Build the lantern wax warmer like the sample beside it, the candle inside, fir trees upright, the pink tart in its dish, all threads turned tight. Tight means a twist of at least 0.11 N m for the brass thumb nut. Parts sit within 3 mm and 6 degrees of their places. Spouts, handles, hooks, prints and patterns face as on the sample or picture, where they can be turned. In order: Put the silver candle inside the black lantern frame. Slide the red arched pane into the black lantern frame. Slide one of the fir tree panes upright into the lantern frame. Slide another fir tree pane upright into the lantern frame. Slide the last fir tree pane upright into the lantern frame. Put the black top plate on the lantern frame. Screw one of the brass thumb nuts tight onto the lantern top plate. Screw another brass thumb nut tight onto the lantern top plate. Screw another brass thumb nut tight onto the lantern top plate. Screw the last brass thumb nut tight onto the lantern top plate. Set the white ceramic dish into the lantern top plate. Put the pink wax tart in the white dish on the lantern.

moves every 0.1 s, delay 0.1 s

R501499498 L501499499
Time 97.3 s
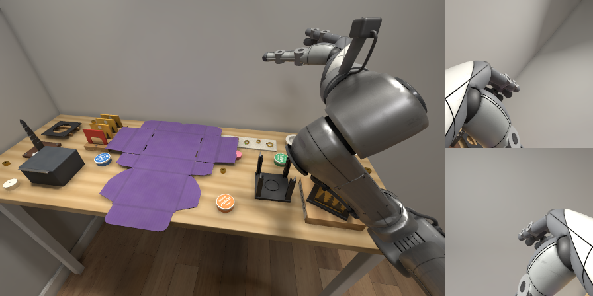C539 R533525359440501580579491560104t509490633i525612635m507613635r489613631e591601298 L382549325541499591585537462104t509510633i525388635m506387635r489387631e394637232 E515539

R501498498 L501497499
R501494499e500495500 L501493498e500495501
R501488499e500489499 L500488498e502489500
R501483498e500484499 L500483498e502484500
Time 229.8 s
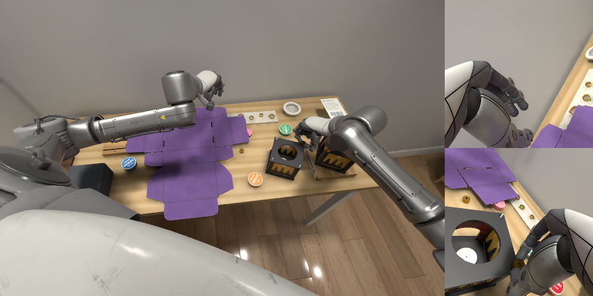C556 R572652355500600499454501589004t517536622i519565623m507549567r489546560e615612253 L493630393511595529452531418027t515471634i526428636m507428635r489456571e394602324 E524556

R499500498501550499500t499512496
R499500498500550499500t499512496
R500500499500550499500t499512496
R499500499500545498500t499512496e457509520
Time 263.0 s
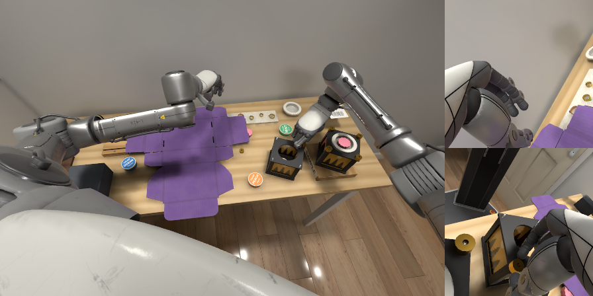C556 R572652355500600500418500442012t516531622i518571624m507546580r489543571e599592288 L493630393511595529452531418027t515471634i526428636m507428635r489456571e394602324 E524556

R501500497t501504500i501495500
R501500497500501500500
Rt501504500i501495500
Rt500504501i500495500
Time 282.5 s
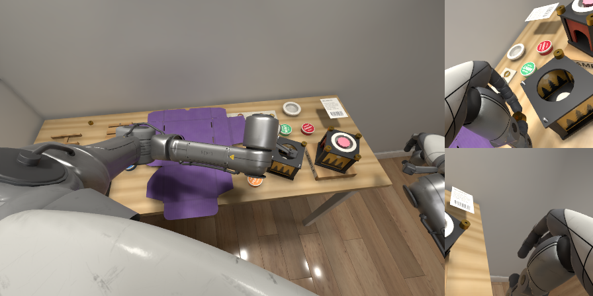C556 R633630327518595525539470587014t516529622i518572624m507547580r489543571e621619209 L537645346501600500460500409004t517464622i519435623m507452568r489454560e441618331 E524556

L505505493500484500500t499492497
L504504495500488500500t499492497e518506493
L502503496500493501500t499492497e512502497
L500501498500497501500t499492497e506500499
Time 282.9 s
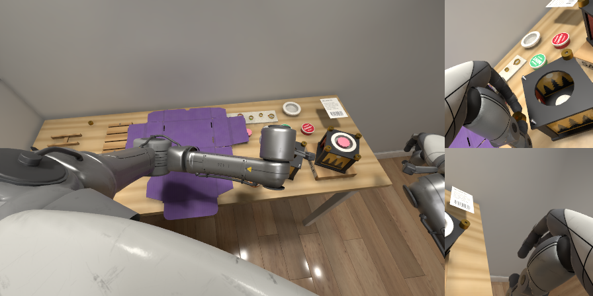C556 R633630327518595525539470587014t516529622i518572624m507547580r489543571e621619209 L540647343501600500483500402004t517464622i519435623m507452568r489454560e450622326 E524556

Lt499492497
Lt499492497
Lt499492497
Lt499492497e502507491
Lt499492497e507520473
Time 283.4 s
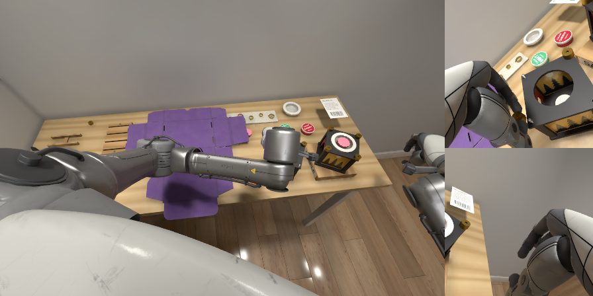C556 R633630327518595525539470587014t516529622i518572624m507547580r489543571e621619209 L540648343500600500485500401004t517464622i519435623m507452568r489454560e452623325 E524556

Lt499492497e511528460
Lt499492497e515527455
Lt499492497e518523453
Lt499491497e520519452
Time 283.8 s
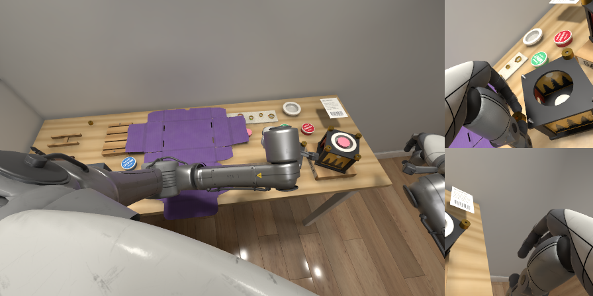C556 R633630327518595525539470587014t516529622i518572624m507547580r489543571e621619209 L540647343500600499485499401004t517464622i519435623m507452568r489454560e456633310 E524556

Lt499491497e518514461
Lt499491497
Lt499491497
L498499500501500500500t499491497
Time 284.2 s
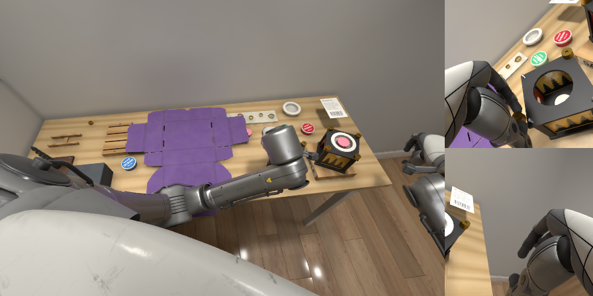C556 R633630328518595525539470587014t516529622i518572624m507547580r489543571e620619210 L540648343500600499485499401004t517464622i519435623m507452568r489454560e462639295 E524556

Lt499492497
L499499499t499491497
L502501498501500501500t499491497
L506503498502500503500t499491497
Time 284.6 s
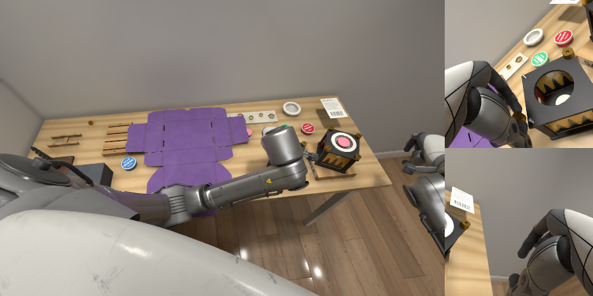C556 R633630328518595525539470587014t516529622i518572624m507547580r489543571e621619210 L540648343500600500485500401004t517464622i519435623m507452568r489454560e462639295 E524556

L506504498t499491497
L502506499t499492497
L499506499t499492497
L498506499t499491497
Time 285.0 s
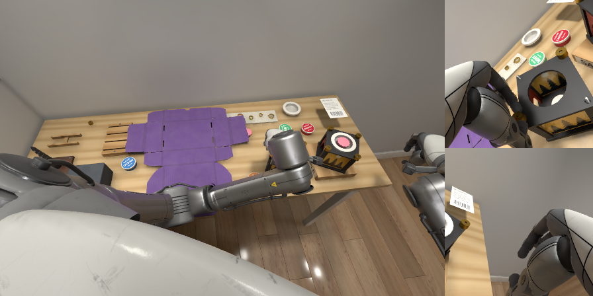C556 R633630328518595525539470587014t516529622i518572624m507547580r489543571e620619210 L542650343497600502485501401004t517464622i519435623m507452568r489454560e464638295 E524556

L499504499t499491497
Lt499491497
Lt499492497
Lt499492497
Lt499491497i501509496
